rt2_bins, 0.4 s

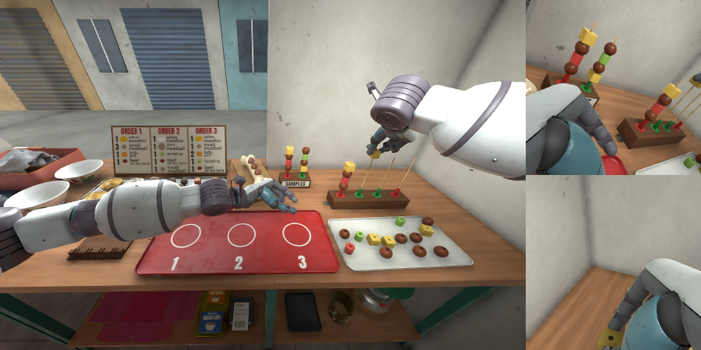R 842 -275 248, 48 15 -87, 28 -96 -1, 8, tips 22 38 153, 24 78 154, 9 56 79. L 681 -5 106, -7 -89 -44, -100 6 3, 16, tips 21 -32 153, 23 -83 155, 8 -54 92. Base. Head 10 34. Camera 240 16 512, 82 14 -56, 17 -98 0

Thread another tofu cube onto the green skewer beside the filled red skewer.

0 128 128 114 128 128 128 255 128 128 128 128 128 128 128 128 128 128 128 128 128 128 128 221 128 128 128 128 128 128 128 128 128 128 128 128 128 128
